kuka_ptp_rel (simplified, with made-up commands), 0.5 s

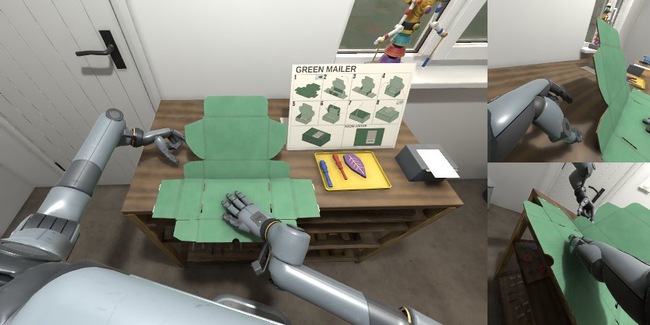R joints 16 35 -75 112 -6 -39 40, 369 81 747, 14 17 -98, 57 79 22, 28, tips 57 103 74, 33 142 97, 6 154 100, -22 144 97. L joints 10 42 7 75 97 -74 -16, 544 363 826, -15 -74 -66, -97 23 -3, 39, tips 17 -9 125, 27 -84 127, 6 -44 74, -13 -40 66. Torso joints 653. Base. Head 15 52. Camera 120 19 1401, 60 16 -79, 26 -97 0

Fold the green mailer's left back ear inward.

R: PTP_REL {A1 0.08, A2 0.00, A3 0.01, A4 0.07, A5 0.12, A6 -0.10, A7 -0.02}
R: GRIP(13.1)
R: SET_middle({middle_x 0.0, middle_y -1.1, middle_z 1.2})
R: SET_ring({ring_x 0.0, ring_y -1.1, ring_z -0.8})
L: PTP_REL {A1 -13.72, A2 1.64, A3 0.00, A4 16.49, A5 -1.66, A6 3.46, A7 -0.99}
L: GRIP(56.4)
